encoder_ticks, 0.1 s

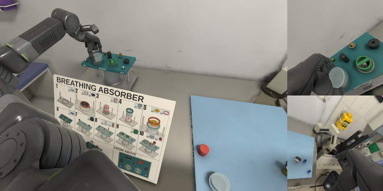R joints 122 65 -60 93 89 -116 28, 364 -386 483, 0 0 -100, 100 0 0, 96, tips 15 -12 123, 21 106 124, 4 106 125, -13 107 122, -28 104 102. L joints 111 97 -99 85 78 -67 14, 376 665 187, -1 -1 -100, -90 -43 1, 35, tips 16 -13 124, 16 -80 126, 6 -45 63, -10 -43 56, -22 -41 51. Torso joints 373. Base. Head 41 45. Camera 52 54 545, 53 47 -71, 66 -75 0
3437,2782,1367,3107,3062,732,2364,96,15,-12,123,21,106,124,4,106,125,-13,107,122,-28,104,102,3314,3152,927,3013,2934,1290,2207,35,16,-13,124,16,-80,126,6,-45,63,-10,-43,56,-22,-41,51,373,0,0,2048,2517,2561

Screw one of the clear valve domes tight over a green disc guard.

3437,2782,1367,3107,3061,732,2365,96,15,-12,123,21,106,124,4,106,125,-13,107,122,-28,104,102,3313,3139,928,2996,2938,1290,2202,21,14,-20,123,16,-72,125,6,-45,62,-10,-43,56,-21,-41,52,373,0,0,2048,2517,2561
